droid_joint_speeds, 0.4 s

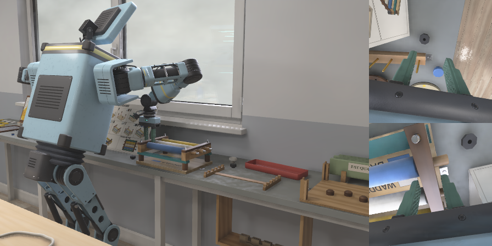R joints 122 34 -126 128 79 -61 94, 346 -151 875, 0 0 -100, 1 100 0, 36. L joints 120 83 -112 136 -99 80 -48, 320 358 931, 0 1 -100, -98 18 0, 46. Torso joints 458. Base. Camera -1107 -1423 1274, 80 58 -16, 59 -81 1

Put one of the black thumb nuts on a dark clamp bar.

[0.16, 0.03, 0.11, -0.15, 0.32, -0.07, -0.31, 0.60, 0.01, 0.00, 0.01, 0.00, 0.01, 0.01, 0.00, 0.58, -0.002, 0.000, 0.000, 0.000]
